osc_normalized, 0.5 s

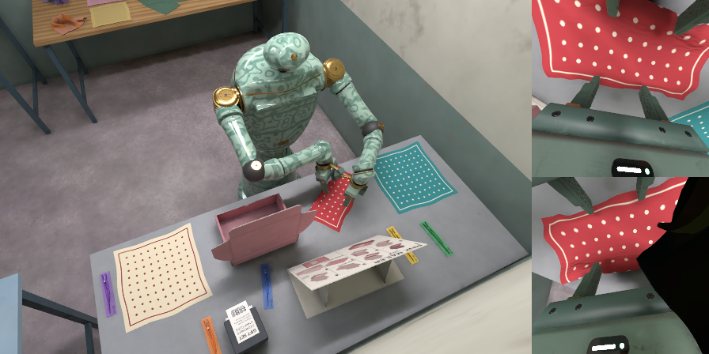R 453 92 855, 29 21 -93, 56 -83 -1, 70. L 544 140 853, -2 -1 -100, -55 83 0, 70. Base. Camera 1018 -470 2039, -50 22 -84, 39 92 1

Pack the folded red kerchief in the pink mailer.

[0.006, -0.020, -0.048, 0.000, 0.000, 0.000, -0.27, -0.006, 0.010, -0.052, 0.000, 0.000, 0.000, -0.27, 0.000, 0.000, 0.000]
